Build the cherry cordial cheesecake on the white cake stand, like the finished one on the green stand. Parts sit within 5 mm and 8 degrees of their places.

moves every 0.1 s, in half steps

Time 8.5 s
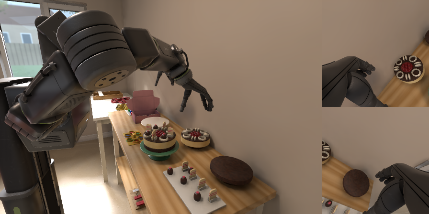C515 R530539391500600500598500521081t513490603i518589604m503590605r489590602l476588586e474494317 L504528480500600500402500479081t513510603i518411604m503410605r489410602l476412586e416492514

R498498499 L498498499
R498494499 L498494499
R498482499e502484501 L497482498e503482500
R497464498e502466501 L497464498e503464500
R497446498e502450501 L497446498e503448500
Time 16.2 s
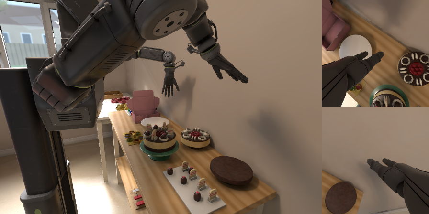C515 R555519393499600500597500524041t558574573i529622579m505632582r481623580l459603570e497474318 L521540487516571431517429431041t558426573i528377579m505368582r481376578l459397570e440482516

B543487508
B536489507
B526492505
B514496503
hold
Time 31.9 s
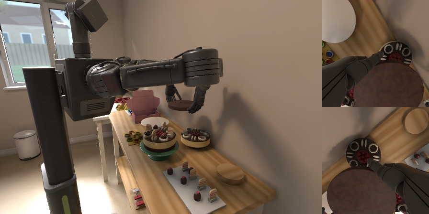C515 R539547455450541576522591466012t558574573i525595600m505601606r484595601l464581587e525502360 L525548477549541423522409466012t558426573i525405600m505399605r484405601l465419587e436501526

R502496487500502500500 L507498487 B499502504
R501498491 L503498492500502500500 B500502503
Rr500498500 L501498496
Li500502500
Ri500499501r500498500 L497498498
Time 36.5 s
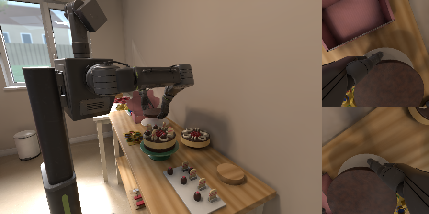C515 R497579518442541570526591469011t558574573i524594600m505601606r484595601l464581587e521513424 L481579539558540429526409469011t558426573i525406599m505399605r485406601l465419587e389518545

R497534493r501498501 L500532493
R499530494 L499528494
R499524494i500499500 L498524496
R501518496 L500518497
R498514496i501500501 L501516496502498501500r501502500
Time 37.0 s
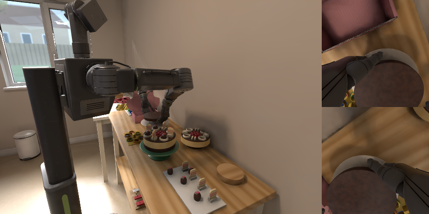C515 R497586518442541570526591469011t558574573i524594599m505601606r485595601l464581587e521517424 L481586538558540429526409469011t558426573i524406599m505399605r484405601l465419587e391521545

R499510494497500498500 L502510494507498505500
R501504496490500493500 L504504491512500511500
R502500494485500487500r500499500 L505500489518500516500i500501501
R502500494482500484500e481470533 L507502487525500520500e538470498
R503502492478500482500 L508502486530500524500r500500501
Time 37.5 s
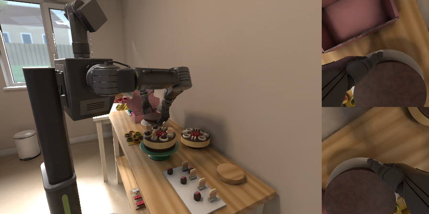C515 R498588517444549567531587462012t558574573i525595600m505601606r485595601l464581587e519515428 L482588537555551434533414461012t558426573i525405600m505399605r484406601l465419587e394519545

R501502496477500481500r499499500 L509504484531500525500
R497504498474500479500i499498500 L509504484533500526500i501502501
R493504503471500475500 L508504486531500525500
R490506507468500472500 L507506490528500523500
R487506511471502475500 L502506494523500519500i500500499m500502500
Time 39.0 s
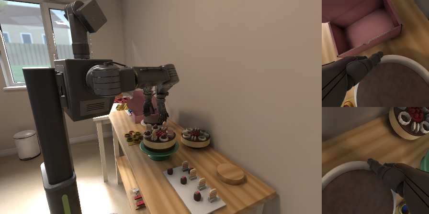C515 R496591520461579547550562439012t558574573i525595600m505602605r484595601l464581587e507514444 L482591537539579452550438439012t558426573i525406600m505398605r484405600l465419587e407511542

R500498497m499498501 L503498492
R501498496 L500498497r500500501
R505496489 L492494504m499503502
R509486484m500497501 L489486509
R509466484503500502500 L489466509497500498500m500502501
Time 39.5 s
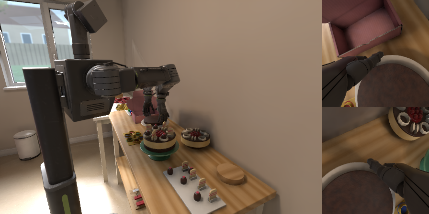C515 R497591519461579547550562439011t558574573i525595600m504600606r484595601l464581587e508513442 L482590537539579452550438439011t558426573i525406599m504400606r484405601l465419587e407511542

R507446487508500506500m501500500 L490448507493500495500m500500499
R504432491511500508500m500501500 L494434505489500492500
R503432492512500511500 L496432502488500489500
R503442492510500510500m500501500 L497440500488500489500m500499500
R505458493509500509500 L496456499490500493500
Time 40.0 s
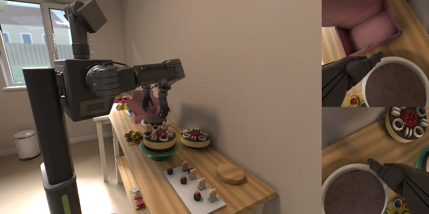C515 R498578518456573553546568444012t558574573i525595600m504601606r484595601l464581587e513507436 L481578538544573447546431444011t558426573i525406600m504399605r484405601l465419587e400508544

R503476495
hold
R500496497 L501496498
hold
R498498496 L500498497
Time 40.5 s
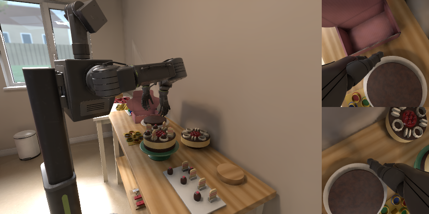C515 R498575517455571554545571445012t558574573i525595600m505601606r484595601l464581587e514507434 L480575539545571445545429446011t558426573i525406600m504399605r484405601l465419587e398507544

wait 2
R501498496 L499498494
R502500494
L499498494
R502500494
hold
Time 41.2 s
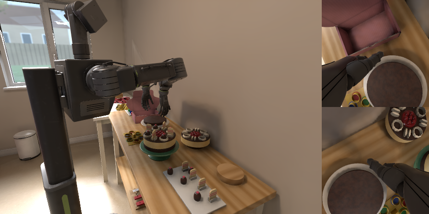C515 R498575517455571554545571445012t558574573i525595600m505601606r484595601l464581587e515507434 L480575538545571445545429446011t558426573i525406600m504399605r484405601l465419587e398507544

hold
hold
B500500498
B500500490
B500500474
B500500457
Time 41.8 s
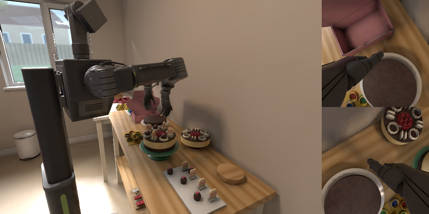C515 R503575512458571556542570443012t558574573i525595600m505601606r484595601l464581587e515507430 L486575535542571443542429443011t558426573i525406600m504399605r484405601l465419587e403507544

R502498494 B500499444
B500499436
B500499433
B500500436
B500500444
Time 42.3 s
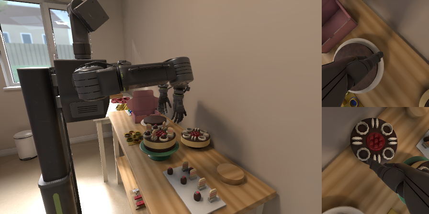C515 R524575486472571565527571435012t558574573i525595600m505601606r484595601l464581587e516506404 L512575511527571435528429435011t558426573i525406600m504399605r484405601l465419587e432507541

B500500455
B500500470
hold
hold
hold
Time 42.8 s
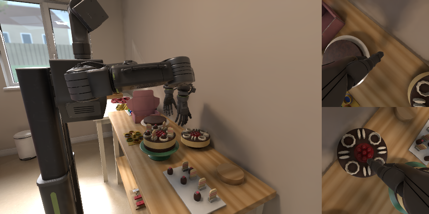C515 R528575477477571567523571433012t558574573i525595600m505601606r484595601l464581587e514507394 L519575504523571433523429433011t558426573i525406600m504399605r484405601l465419587e444507538

hold
hold
hold
R508502486 L509502484
R520506475501498498500 L520506472500498500500
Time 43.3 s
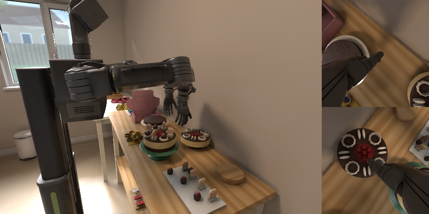C515 R529575477477571567523571433012t558574573i525595600m505601606r484595601l464581587e514507394 L519575503523571433523429433011t558426573i525406600m504399605r484405601l465419587e444507538

R539514456501494498500 L535514454500494500500
R558518440500492500500 L550518437501492498500
R572522426500492500500 L562524424501492498500
R578526418500492500500 L567526417501490498500
R575526419500492500500e506522460 L567524417500490500500e576518429
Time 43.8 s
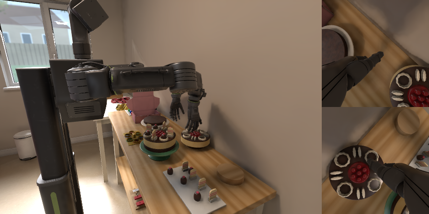C515 R542580464473571565527571435012t558574573i525595600m505601606r484595601l464581587e516511385 L532580489526571435527430434011t558426573i525406600m504399605r484405601l465419587e456510529

R570524427500492500500 L560522423500490500500
R554518442501494498500 L546516439
R536512460501496498500 L531512456
R521506478 L517506476500498497500
R507502490
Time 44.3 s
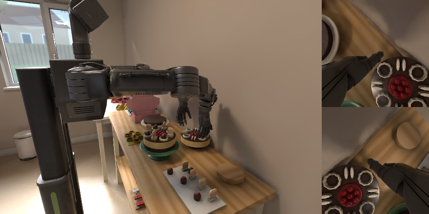C515 R552584454471570565529571436012t558574573i525595600m505601606r484595601l464581587e517514379 L541583479529571435529429435011t558426573i525406600m504399605r484405601l465419587e467513518

hold
L497498500500498500500
hold
hold
hold
hold
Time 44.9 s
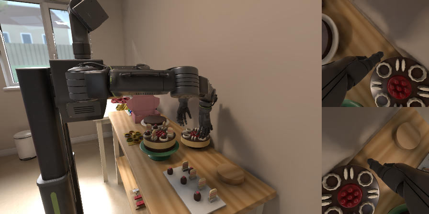C515 R552584453471570565529571436012t558574573i525595600m505601606r484595601l464581587e517514379 L541583479529571436530429436011t558426573i525406600m504399605r484405601l465419587e467513518

hold
R496498502 L496498502
hold
hold
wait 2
R503510502501498498500 L503512502502500497500
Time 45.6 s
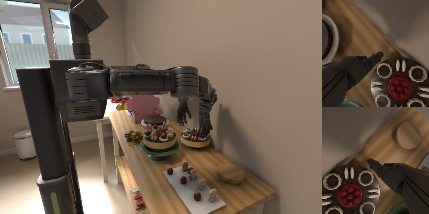C515 R552584454471570565529571436012t558574573i525595600m505601606r484595601l464581587e517514380 L541583479529571436530429436011t558426573i525406600m504399605r484405601l465419587e467513518

R511526505502498494500 L511528505503500492500
R517548510504498491500 L516550509505500489500
R519562511504500488500 L520562510505500489500
R516570509504500491500 L515570506504500491500
R508570506 L510570503503500492500e512542477
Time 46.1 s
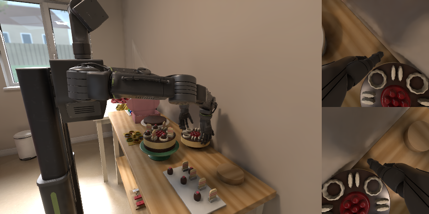C515 R556595456474570566534571438012t558574573i525595600m505601606r484595601l464581587e516521383 L545595481534571438525429434011t558426573i525406600m504399605r484405601l465419587e468519516

R503568502502500497500 L504568501e509540477
R498560503506500499500 L501560498496500495500e506540482
R498538503513500502500 L500538497489500492500
R496514502523500509500 L498516496478502489500
R494498501528498513500 L498498496470502486500
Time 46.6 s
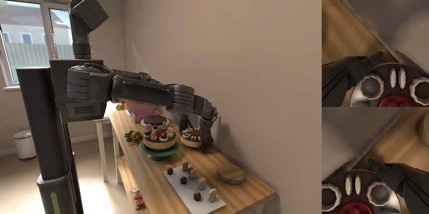C515 R556604457472563572532577445012t558574573i525595600m505601606r484595601l464581587e515529385 L546605480537564432521423439011t558426573i525406600m504399605r484405601l465419587e468527515

R496490499531498512500 L498490496469504485500
R496482499529498511500 L497482498473502486500
R498474496525498510500 L497474500477502488500
R496464495519498508500e504496481 L494464501481502492500
R493456493513498509500 L490456500483502496500
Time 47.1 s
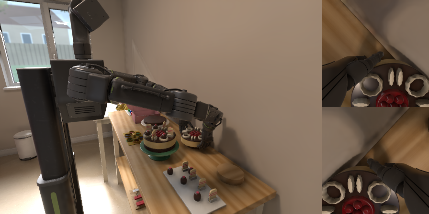C515 R556600457467547582526588460014t558574573i525598598m505602605r484597600l464581587e515533378 L546600480540547421513412454013t558426573i525402598m504399605r484403600l465419587e462530521

R484450488509498511500i500496502 L481450496486502500500r500502500
R476448485505498513500i501495502m500499500r500497501 L474448491487500505500i501505502r500503500
R473454486502500514500i500494502 L473452490490500507500
R477460488501500513500i500494502 L475460490490500507500i500506503r500503501
R483474493i500494502r500497501 L483474493i500506503r500504502
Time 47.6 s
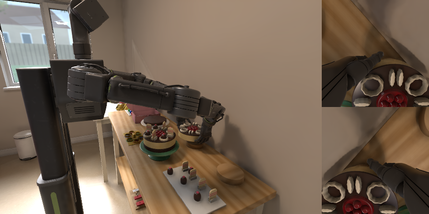C515 R552591455462541583518591463012t558574573i525596599m505601605r484596600l464581587e516528372 L541591479539541418516409462013t558426573i525403599m504399605r484404600l465419587e458527526

Ri500494502r500496501 L489486495i500506503
L493494495499502502500i500507503
R496494499i500494503
Lr500504502
Rr501497502 Li499507502
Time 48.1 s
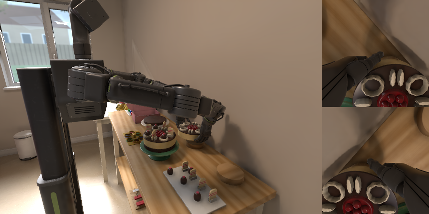C515 R552590454462541583517591463012t558574573i525596599m505601605r484595600l464581587e516528371 L540590479538541417517409463012t558426573i526404599m504399605r484405601l465419587e458527527

R491494506i500493503 L494494501
R483488513500504500500 L491488506500504500500i499507502
R472480522500508500500i499493503 L484478518500506500500
R461472531500512500500r500496501 L477470528500510500500r501504501e487482515
R447462543500514500500 L468462541500516500500
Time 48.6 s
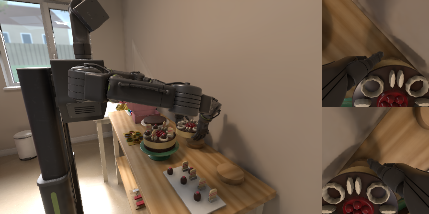C515 R548587458466541585515591462012t558574573i525595600m505601605r485595600l464581587e516526370 L538587483535541416515409462011t558426573i525406599m504399605r484405601l465419587e456526529

R436454552500518500500i499493502r500495502 L460454552500520500500
R430448560502520501500e506454519 L454448561500522500500i499506503
R426446562502522501500i499493502e506450526 L455444563500522500500
R430448560502520501500r500496501 L455448559499522502500
R438454552500518500500i499494502 L462454549499520502500
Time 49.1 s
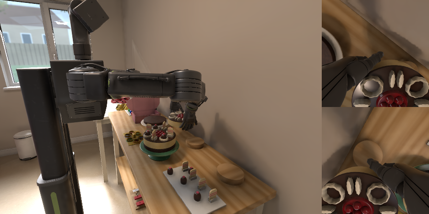C515 R535577470479541589509591460011t558574573i525594600m505601605r484594601l464581587e517516372 L529577496521541411510409460011t558426573i525405600m504399605r484405600l465419587e448521536

R451462541500514500500 L469462537500516500500
R462470529501510498500 L477472525500512500500
R474480519503508500500i499495502 L483480513500508500500
Rr500497501 L490488503i500506502
Lr500503502
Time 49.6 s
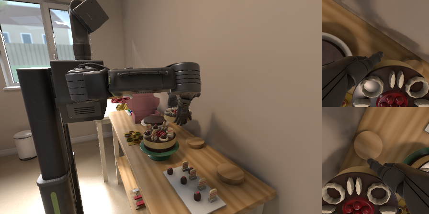C515 R529573475485541590506591460011t558574573i524594600m505601605r484594601l464581587e517511375 L525573501515541410507409460011t558426573i525406600m504399605r484405601l465419587e444519539

R496496502500500500500i500495502
Rr501497502 Li499505501
hold
Ri500495502
Li500504502r500505502 B500501501
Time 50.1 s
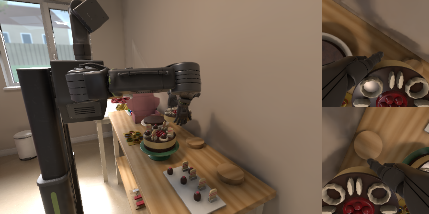C515 R529573475485541590506591459011t558574573i525594600m505601605r484596601l464581587e517511376 L525573502515541410507409460011t558426573i525407600m504399605r484404601l465419587e444519539

B499502504
Li500504502 B498502507
Ri499495502r500495502 Lr501505501 B498503509
Lr501506501 B498505511
B497506513
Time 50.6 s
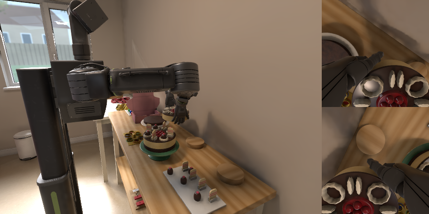C515 R526573479482541589507591460011t558574573i525595600m505601605r484596601l464581587e517511380 L521573506518541411508409460011t558426573i525405600m504399605r484405600l465419587e439519541

Rr501495501 B497506515
Rr501495501 B497506516
Li499504502r500504502 B496506516
B496506517
Lr500503502 B496506517
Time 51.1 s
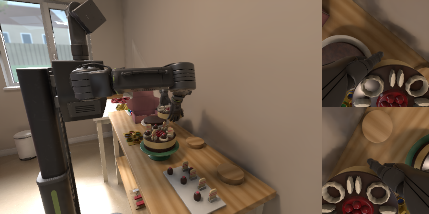C515 R519573489477541588510591460012t558574573i525595599m505601605r484594601l464581587e516511389 L513573515523541412510409460012t558426573i525404599m504399605r484406601l465419587e429519545

Ri500495502 B497506516
L499496494i499506502 B497506514
Rr501497502 B497506513
Lr501505502 B498505511
Ri499495502 B498503509
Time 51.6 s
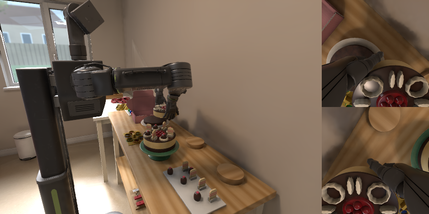C515 R512573498472541587512591461012t558574573i525595600m505601605r485596601l464581587e515511397 L504573524528541413513409461011t558426573i525406600m504399605r484405601l465419587e419519548

B498502507
hold
Li500505501 B500501501
Rr500495501 B500501502
B499502505
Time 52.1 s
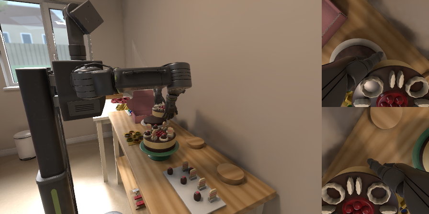C515 R510573500471541586513591461011t558574573i525595600m505601605r484595601l464581587e514511399 L502573525529541414513409461011t558426573i525406599m504399605r484405601l465419587e417519549

B498504509
R494494501 Li500504502 B498505512
Rr500496502 B497505514
Li500504502 B497506515
Lr500505501 B496506515
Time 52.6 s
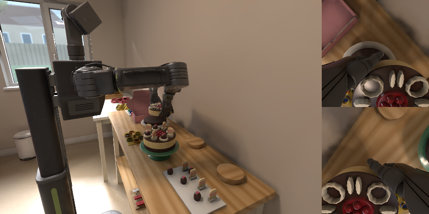C515 R504573506467541585514591462012t558574573i525595600m505601605r484595601l464581587e513511406 L495573531533541415515409462011t558426573i525406599m504399605r484405601l465419587e408519551

Li499504502 B496506516
Rr501496502 B497506516
B497506514
B497505512
B498504510
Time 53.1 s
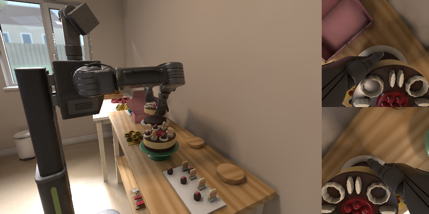C515 R496573514462541583516591462012t558574573i525595600m505601605r484595601l464581587e510511414 L486573538537541417517409463012t558426573i525405599m504399605r484406600l465419587e398519554

Lr501504502 B499503508
Lr501503502
Rr501496501
hold
hold
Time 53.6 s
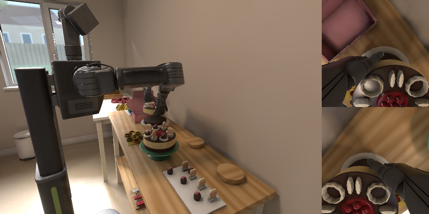C515 R495573516461541583517591463012t558574573i525595600m505601605r484595601l464581587e510511416 L484573540539541417517409463012t558426573i525405599m504399605r484405601l465419587e396519554

Rr500497501 Li499506502r500505502
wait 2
Li500505502
hold
R498500499 L500500493
R497508500 L500510493
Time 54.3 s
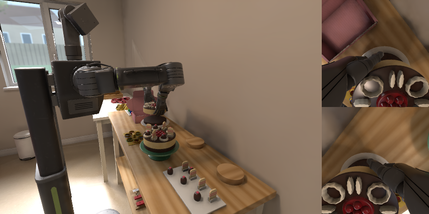C515 R495573516461541583517591463012t558574573i525595600m505601605r484595601l464581587e510511416 L484573540539541417517409463011t558426573i525406600m504399605r484405601l465419587e396519554

R497520500 L500520493
R497528500503500500500 L500530493r501505501
R497532500i500495502 L499532492
R497528500 L499530492
R497524500r501496502 L499524492
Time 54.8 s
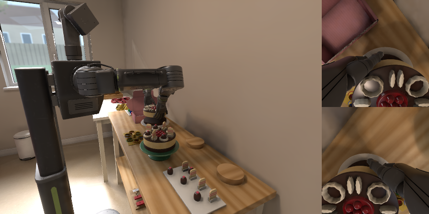C515 R495578516461541583517591463012t558574573i525595599m505601605r484595600l464581587e510514417 L484578540539541417517409463011t558426573i525405600m504399605r484406600l465419587e396522554

R497520500 L500520493
R498514499500500497500 L501516491502500501500i499504501r501503502
R498508499495500497500 L503508490508500503500
R500502497492500494500 L502504487514500508500r500504502
R498500496484500491500i499495502 L503500485522500511500
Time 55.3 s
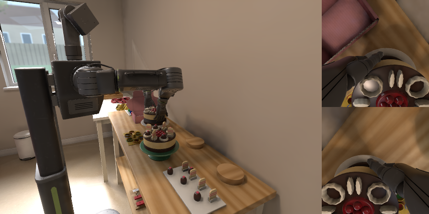C515 R495582516462542582518591462012t558574573i525595600m505601605r485595601l464581587e509516419 L484582539538543418518410461011t558426573i525405599m504399605r485404601l465419587e397523553

R499498494478500489500 L504500483530500514500
R499500494475502487500 L506502482533500516500i500504502
R500502497470500486500 L506504482537500517500
R498504499467500484500r500497501 L504506483539500518500e545468485
R497504505464500484500i499497501e464478568 L503504485537500517500i500502501
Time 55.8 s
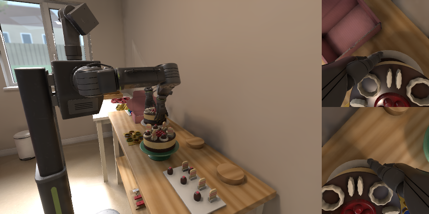C515 R495584515466561572526580445011t558574573i525593600m505601605r485594602l464581587e506512426 L485585537532566431528424441011t558426573i525407600m504399605r484406601l465419587e403518552

R492504511464502482500i499498500r500498500 L504504488534500514500
R491502516467502484500 L500502493526500511500r501503501e537472482
R490502515475500487500 L497502500517500507500r501502500
R491500513484500491500i500497501 L494500508i499502500r501501500
R493498510492500494500 L492500511i499501500
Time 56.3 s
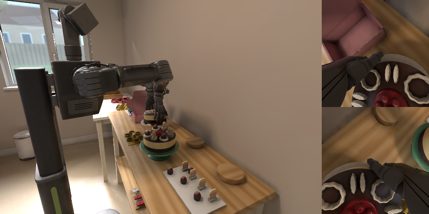C515 R494586517473577558533564430012t558574573i525595599m505601605r484594601l464581587e498509439 L485586537526578444533438429011t558426573i525407600m504399605r485407601l465419587e409513549

R497498505r500498501 L493500510
L493498507r500499500e503498500
R501496496i500497502 L496498502i499500500r499498500e504496498
R503496490r501498501 Li500499500
R504500488r501500500
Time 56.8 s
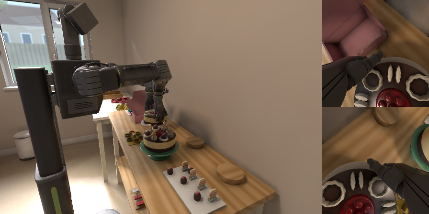C515 R494586518474578556533562429011t558574573i525594600m504601605r484593601l464581587e497509440 L484586539526579444533438429011t558426573i524406600m504399605r484405601l465419587e408512550

Rr500501500 L500498497
Ri500501499r500502499
Ri500502499
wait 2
Ri500501499
hold
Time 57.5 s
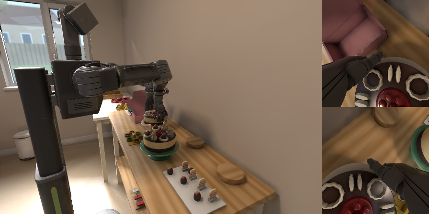C515 R494586517474579556533562429011t558574573i525594600m504601605r484595601l464581587e498509440 L484586539526579444533438429011t558426573i524406600m504399605r484405601l465419587e408512550

R502498494 L501498496
hold
hold
hold
hold
R500498493 L510500503500522500500
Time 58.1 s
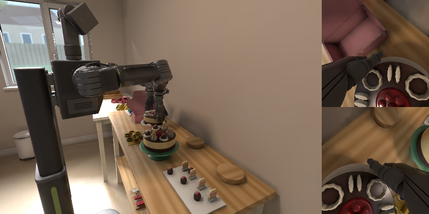C515 R495586517474579556533562429012t558574573i525595599m504601605r484595600l464581587e498509439 L484586539526579444533438429011t558426573i525406600m504399605r484405601l465419587e409512550

R502498487499500502500 L524500507499544502500i501500499
L532500503499558502500
L532500496500560500500
L521498491501542498500i500499500
L510498490501522498500
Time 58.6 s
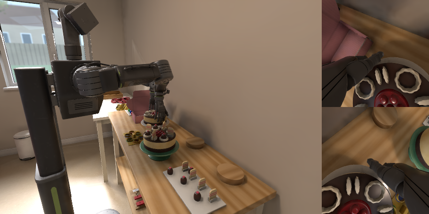C515 R495586516474579556533562429012t558574573i525595599m504601605r484595600l464581587e499509438 L489586539504578438507438422012t558426573i525405599m504399605r484405601l465419587e415515546

L501498488
L498498489
L498498489r501501500
L501498488i499501501m501502501
R501498496 L500498490
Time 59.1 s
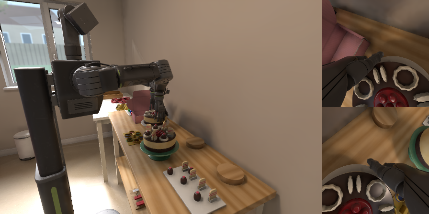C515 R495586516474579556533562428012t558574573i525595599m504601605r484595600l464581587e499509438 L490586538503579438504438421013t558426573i525404599m504397605r484404601l465419587e415515546

Lm501503501r501502500
Li500502501
hold
Lm500503502
Li499502500
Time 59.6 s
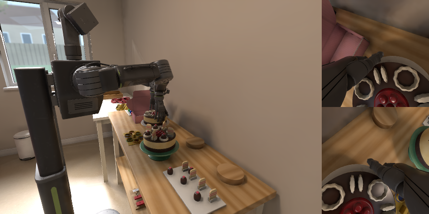C515 R495586516474579556533562428012t558574573i525595599m504601605r484595600l464581587e499509438 L490586537503579438504438421012t558426573i525405600m505399605r485405600l465419587e415515546

hold
Lm500503501
Lr499500500
Lm500502500r499499500
Li500499500
L498498499
R501496496501500498500 L499494504m500501500
